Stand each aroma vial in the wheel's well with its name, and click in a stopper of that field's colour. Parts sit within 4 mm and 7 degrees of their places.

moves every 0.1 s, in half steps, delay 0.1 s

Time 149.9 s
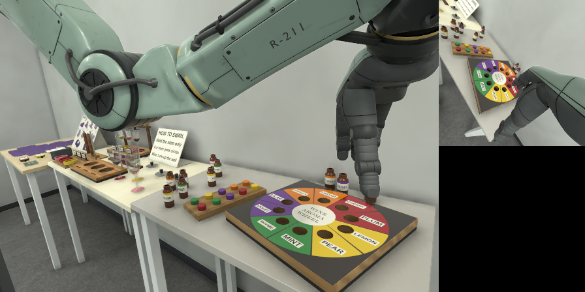C514 R548532334500600500529500596115t519487648i527625649m505626650r484626645e469499336

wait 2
Ri501500500m501500500r500488501
Ri502500500m502500500r500451492
Ri503500500m502500500r502431465
Rm502500500r503443438
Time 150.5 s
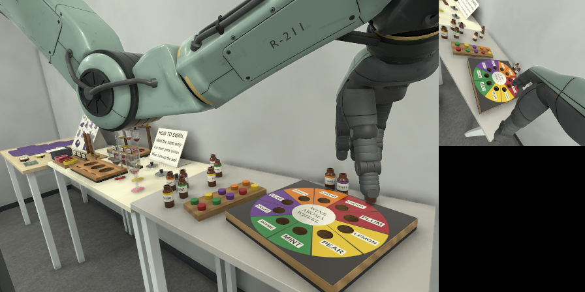C514 R548532334500600500529500596115t519487648i529625649m507626650r483589642e469499336

Rr504475447
hold
Rr500500492
Ri500499500
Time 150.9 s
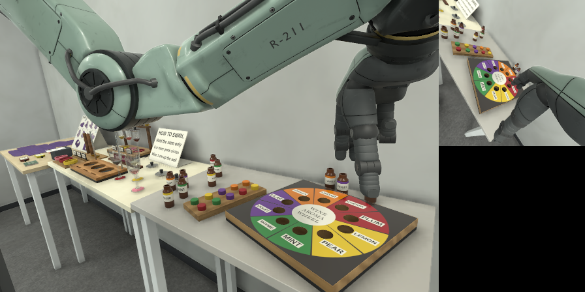C514 R548532334500600500529500596115t519487647i530625649m508626650r487548581e469499336

R494502506t500504501i500494501m500496500
R488504516t500507501i500491501m500493500
R477508533t500509501i500489500m500490500
R462514552500502500500t500510500i500490500m500490500
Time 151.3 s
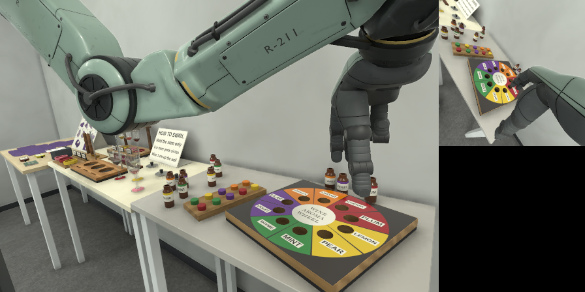C514 R546532336500600500529500596106t520493649i530616650m508620650r487548580e468500337

R450520568500504500500t500510500i500490500m500490500
R442520578t500510500i500490500m500490500
R441522579500502500500t500510500i500490500m500489500
R441524579502502501500t500511500i500490500m500489500
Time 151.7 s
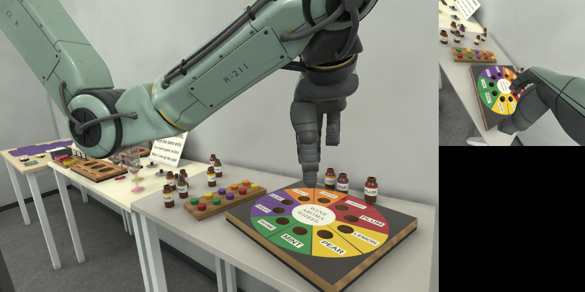C514 R535536351501600499531500595080t520505649i530603650m508607650r487548580e457510346

R441524579502504501500t500510500i500496500m500494500
R441522579t500503500i500497500m500495500
R441522579502502501500t500503500m500496500
R441522579502502501500t500502500i500497500m500498500r500500499
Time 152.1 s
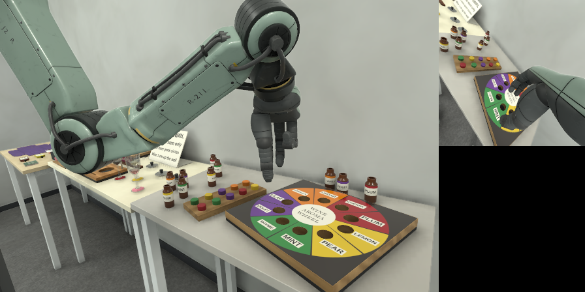C514 R520542371501600499534500594062t520515649i530596650m508596650r487548580e438521358

R441522579502502501500t500512499i500493499m500495499r500500497
R441524579502502501500t500501500i501500500m500499500r499500500
R443524580502504501500r500500501
R440522581
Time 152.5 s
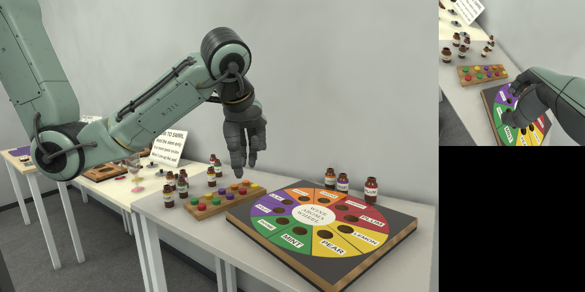C514 R508547389500600499536500593055t520519649i531594650m508594650r486548579e423525364

R440522581502502501500i500501500
R441522579
R441522579501502498500
R441522579501504498500
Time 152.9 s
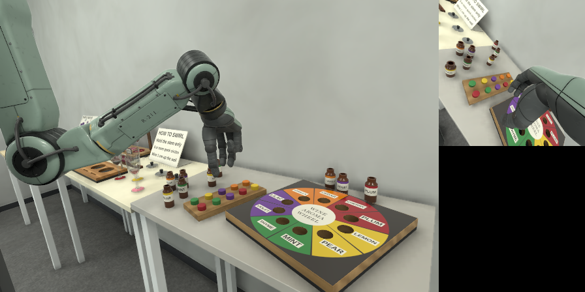C514 R494552407500600499538501593058t520518649i531595650m508595650r487548580e409526365

R441522579
R443522580502502501500
R443522580502504501500
R441524579
